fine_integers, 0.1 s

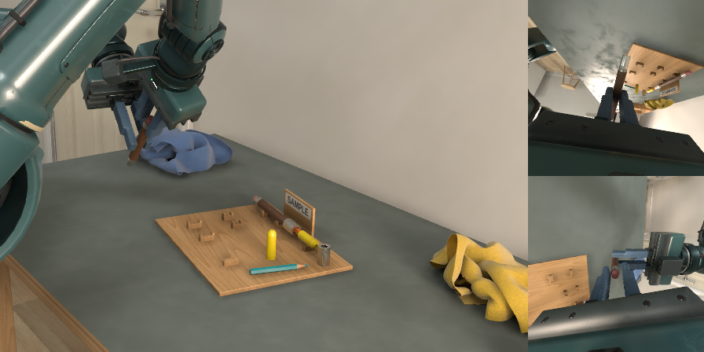R 381 135 956, 0 71 -71, -23 69 69, 21. L 382 180 915, 0 -70 -71, 100 -1 0, 13. Base. Camera 3 -805 1226, 49 81 -33, 86 -51 3
38103,13487,95567,-3226,28107,11618,2133,38173,18003,91500,17696,17572,-7234,1278,0,0,0

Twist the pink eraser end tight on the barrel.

38003,13512,95568,-9895,24800,10229,2132,38183,17990,91537,17702,17566,-7242,35,-23,-15,1
